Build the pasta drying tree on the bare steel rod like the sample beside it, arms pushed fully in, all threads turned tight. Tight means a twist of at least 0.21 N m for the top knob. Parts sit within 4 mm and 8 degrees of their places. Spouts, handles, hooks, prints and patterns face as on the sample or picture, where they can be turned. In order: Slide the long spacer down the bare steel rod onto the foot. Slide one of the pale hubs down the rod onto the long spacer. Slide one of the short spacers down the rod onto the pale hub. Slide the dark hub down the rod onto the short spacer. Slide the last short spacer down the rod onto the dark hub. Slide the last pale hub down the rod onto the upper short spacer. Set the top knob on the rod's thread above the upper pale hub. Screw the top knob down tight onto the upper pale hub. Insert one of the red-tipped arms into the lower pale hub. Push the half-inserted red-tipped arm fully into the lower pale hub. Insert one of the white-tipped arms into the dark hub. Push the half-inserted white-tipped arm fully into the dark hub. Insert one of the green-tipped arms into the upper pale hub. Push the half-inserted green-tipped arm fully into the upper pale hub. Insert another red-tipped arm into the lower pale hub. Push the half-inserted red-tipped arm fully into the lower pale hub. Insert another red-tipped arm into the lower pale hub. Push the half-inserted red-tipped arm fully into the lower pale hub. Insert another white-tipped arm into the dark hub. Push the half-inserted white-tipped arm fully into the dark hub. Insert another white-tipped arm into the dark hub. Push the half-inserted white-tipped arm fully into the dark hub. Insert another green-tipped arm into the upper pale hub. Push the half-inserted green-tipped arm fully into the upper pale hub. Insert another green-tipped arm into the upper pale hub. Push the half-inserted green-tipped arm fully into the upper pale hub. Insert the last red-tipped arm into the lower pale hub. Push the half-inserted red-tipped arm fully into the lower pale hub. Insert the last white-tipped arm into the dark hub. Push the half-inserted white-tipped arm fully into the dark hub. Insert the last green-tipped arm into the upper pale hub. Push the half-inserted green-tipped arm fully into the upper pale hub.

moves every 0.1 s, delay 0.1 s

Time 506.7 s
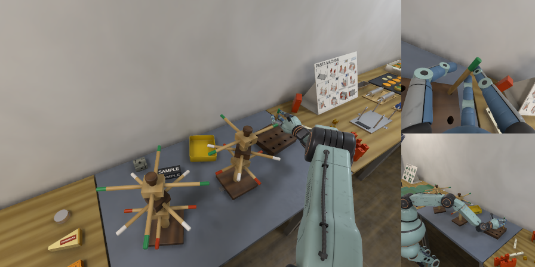C542 R607649457474512596596491528028t500468646i512512656m485508656e586588339 E471542

Rt500512498
Rt500506502
Rt500506502
Rt500506501
Rt500508500
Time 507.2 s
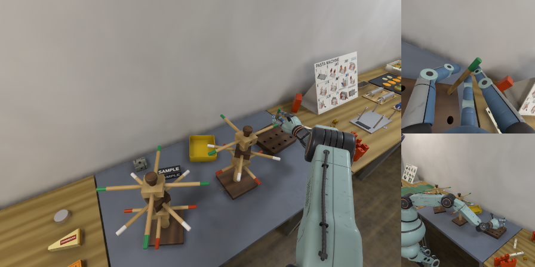C542 R607649457474512596596491528023t500475647i512512656m485508656e586588339 E471542

Rt500508500
Rt500506500
Rt500508499
Rt500507499
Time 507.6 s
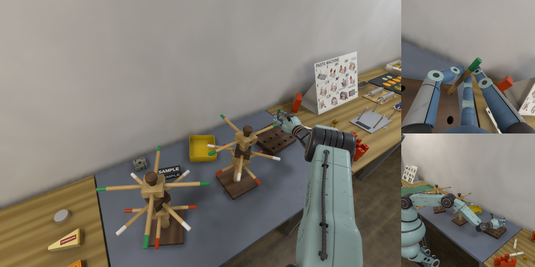C542 R607649457474512596596491528017t500484648i512512656m485509656e586588339 E471542

Rt500509498
Rt500510497
Rt500511495
Rt500511494
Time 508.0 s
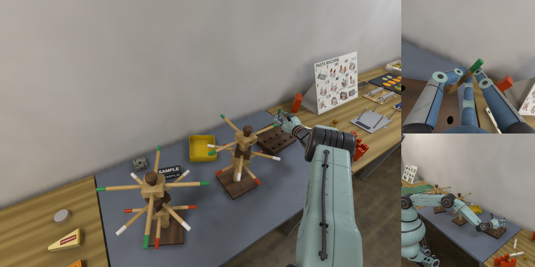C542 R607649457474512596596491528015t500489648i512514656m485511656e586588339 E471542

R500499500t500510494
R500494500
R501487500
R501478500
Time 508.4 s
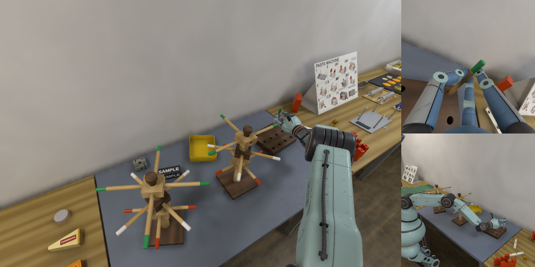C542 R607648457474512596596491528016t500492646i512517656m485513656e586587339 E471542

R500471498501499499500
R498470492503496497500
R496474485506492495500
R494479478509489493500
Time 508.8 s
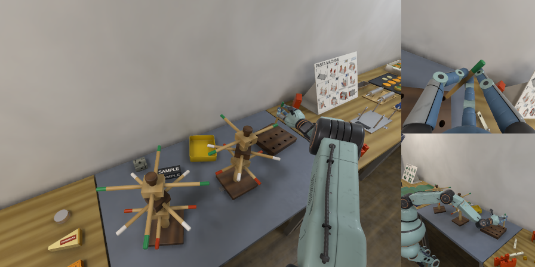C542 R606637455472511595595489530016t500492646i512517656m485513656e586578337 E471542

R493484473510488491500
R492487471510487491500
R492489470510487491500
R491490469511487491500
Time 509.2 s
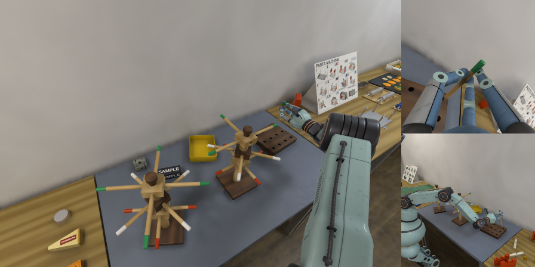C542 R603629444457503590586473542016t500492646i512517656m485513656e589573334 E471542

R491491468511487491500
R491493468510486491500
R490493467511486491500
R490494466511487491500
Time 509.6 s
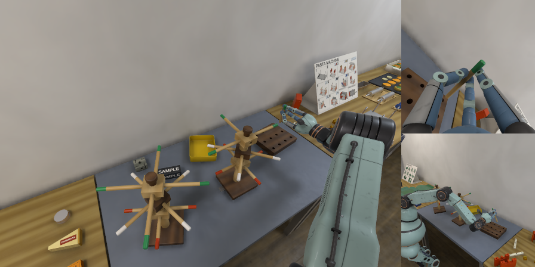C542 R599625430441497581573455552016t500492646i512517656m485513656e593570331 E471542

R490494466511487491500
R490494466511486491500
R490495466511486491500
R490495466511487491500
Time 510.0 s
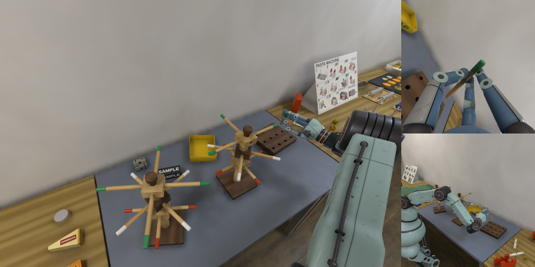C542 R594622415426494567555437555016t500492646i512517656m485513656e595567328 E471542

R489494467511487491500
R489495466511486491500
R490495466510486491500
R490495466510487491500
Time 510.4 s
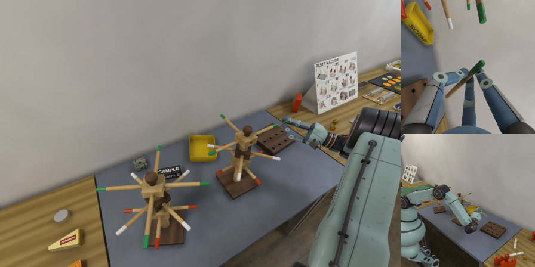C542 R589620400414495551536422552016t500492646i512517656m485513656e597563325 E471542

R489495467511487491500
R489495467511486492500
R489495467511486492500
R489495468511486491500
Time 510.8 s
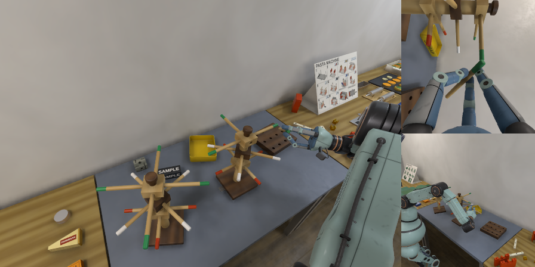C542 R584618385406500534516412544016t500492646i512517656m485513656e596557322 E471542

R489495467511486491500
R489495468511486492500
R489496469511486492500
R489496469510486492500
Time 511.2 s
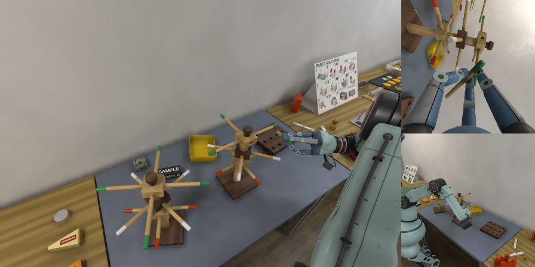C542 R579615371402508516497405530016t500492646i512517656m485513656e594550320 E471542

R489495470510486492500
R489495470511486492500
R489495471511486492500
R489495472511486492500
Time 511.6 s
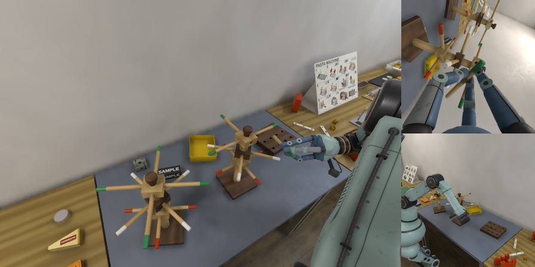C542 R574614357402518498482402513016t500492646i512517656m485513656e589542317 E471542

R489496473511486492500
R489496475510486492500
R488496476510486492500
R487495478511486492500
